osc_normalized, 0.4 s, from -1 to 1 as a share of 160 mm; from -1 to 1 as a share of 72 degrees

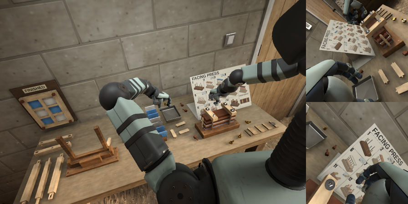R 594 -74 202, 2 0 -100, 100 6 2, 15, tips 15 20 90, 14 58 92, 5 37 62, -8 33 54. L 581 210 219, 1 0 -100, -54 84 0, 41, tips 13 -12 105, 20 -66 105, 5 -66 105, -8 -34 55. Base. Camera -93 236 779, 79 4 -61, -4 -99 -12

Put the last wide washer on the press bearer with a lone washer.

[-0.070, -0.576, -0.038, -0.001, -0.001, 0.031, 0.63, 0.000, 0.000, 0.000, 0.000, 0.000, 0.000, 0.000, 0.000, 0.000, 0.000, 0.000, 0.000, 0.000, -0.002, 0.000, 0.000, 0.000, 0.000, -0.03, 0.000, 0.000, 0.000, 0.000, 0.000, 0.000, 0.000, 0.000, 0.000, 0.000, 0.000, 0.000, 0.000, 0.000, 0.000]
